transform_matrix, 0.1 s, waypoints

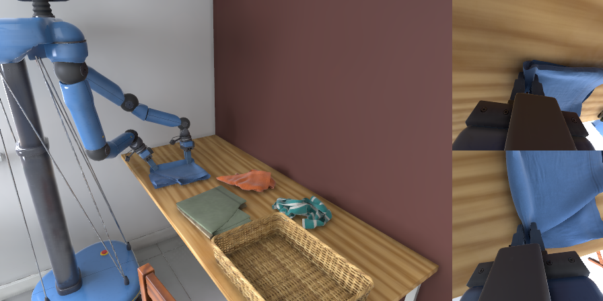R 421 53 27, 46 -19 -87, -1 -98 21, 15. L 622 51 24, -1 -21 -98, -1 -98 21, 16. Base. Camera 20 -1517 805, 44 81 -39, 88 -48 0
right matrix: 0.890 -0.015 0.456 0.421 0.081 -0.978 -0.190 0.053 0.449 0.206 -0.869 0.027; gripper: 0.015
left matrix: 1.000 -0.014 -0.005 0.622 -0.015 -0.978 -0.207 0.051 -0.002 0.207 -0.978 0.024; gripper: 0.016
base: 0.000 0.000 0.000

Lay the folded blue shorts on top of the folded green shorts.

right matrix: 0.892 -0.011 0.453 0.421 0.082 -0.979 -0.187 0.050 0.445 0.204 -0.872 0.027; gripper: 0.008
left matrix: 1.000 -0.014 -0.001 0.623 -0.014 -0.975 -0.220 0.048 0.002 0.220 -0.976 0.024; gripper: 0.009
base: 0.000 -0.001 0.000
